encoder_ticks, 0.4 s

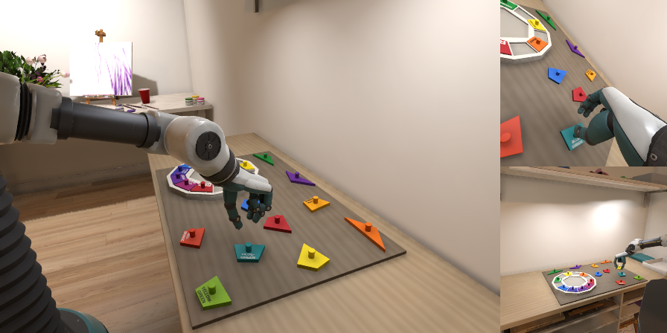R joints -16 71 78 73 -32 3, 375 -660 76, 0 0 -100, 97 -25 0, 23, tips 15 28 124, 23 65 126, 7 66 125, -10 40 66, -21 39 60. Torso joints 357. Base. Camera -28 -959 407, 75 53 -39, 56 -83 -3
1872,2859,2931,2882,1684,2083,23,15,28,124,23,65,126,7,66,125,-10,40,66,-21,39,60,357,0,0,2048

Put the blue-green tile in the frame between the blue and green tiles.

1854,2864,2871,3004,1712,1951,23,15,28,124,23,65,126,6,66,125,-10,40,66,-21,39,60,357,0,0,2048
